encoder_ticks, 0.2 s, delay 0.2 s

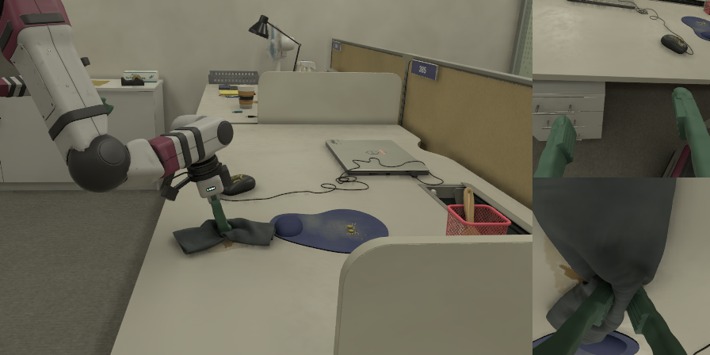R joints -3 34 102 -154 83 -139, 364 -337 23, 25 -13 -96, 57 82 4, 7. L joints 13 44 65 -76 69 -60, 493 308 173, 49 -71 -50, -63 -69 36, 100. Torso joints 779. Camera -263 -992 435, 72 62 -32, 65 -76 2
2011,2438,3207,294,2994,465,7,2195,2552,2787,1178,2830,1371,100,779

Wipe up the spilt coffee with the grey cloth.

2084,2356,3166,225,3030,445,4,2197,2551,2785,1177,2831,1370,100,779
